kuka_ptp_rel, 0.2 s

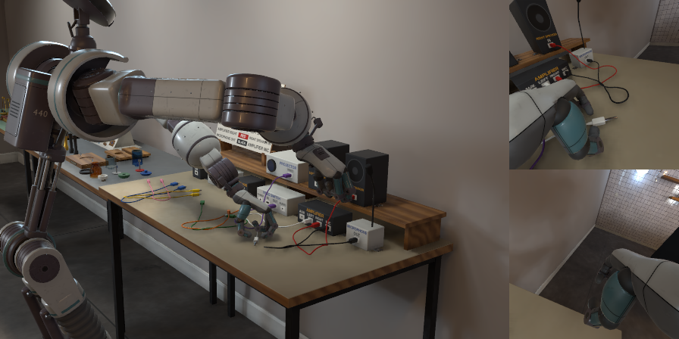R joints 127 77 -125 122 -129 94 -36, 579 -513 1037, 25 0 -97, -1 -100 0, 20, tips 24 30 133, 25 86 135, 9 54 93. L joints 94 25 -117 102 -143 26 -98, 577 -142 807, -23 -30 -93, -82 58 1, 15, tips 24 -33 133, 26 -83 135, 9 -54 93. Torso joints 524. Base. Camera -589 -1731 1571, 57 78 -26, 81 -59 0

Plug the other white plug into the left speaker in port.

R: PTP_REL {A1 0.03, A2 -0.04, A3 0.02, A4 0.13, A5 0.01, A6 0.15, A7 0.11}
R: GRIP(20.1)
L: PTP_REL {A1 -1.30, A2 0.23, A3 0.63, A4 -0.30, A5 -1.54, A6 0.03, A7 0.30}
L: GRIP(15.6)
